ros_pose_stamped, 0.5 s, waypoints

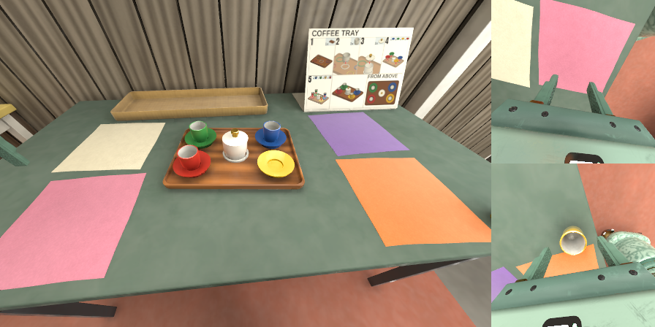R 370 -598 77, -1 1 -100, -99 17 1, 88. L 480 381 147, 2 0 -100, -100 0 -2, 56. Base. Head -6 46. Camera 264 -8 355, 69 -7 -72, -10 -100 0
right_pose: {position: {x: 0.3695, y: -0.5984, z: 0.0773}, orientation: {x: 0.645, y: -0.764, z: -0.006, w: 0.000}}
right_gripper: {position: 0.0878}
left_pose: {position: {x: 0.4805, y: 0.3807, z: 0.1472}, orientation: {x: -0.708, y: 0.706, z: -0.005, w: 0.008}}
left_gripper: {position: 0.0562}
base: {forward: 0.0000, left: 0.0000, turn_left: 0.000}
head: {pan: -0.099, tilt: 0.801}

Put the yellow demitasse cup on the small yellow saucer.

right_pose: {position: {x: 0.3695, y: -0.5986, z: 0.0646}, orientation: {x: 0.645, y: -0.764, z: -0.003, w: 0.004}}
right_gripper: {position: 0.0817}
left_pose: {position: {x: 0.4808, y: 0.3808, z: 0.1471}, orientation: {x: -0.707, y: 0.707, z: -0.005, w: 0.008}}
head: {pan: -0.098, tilt: 0.801}
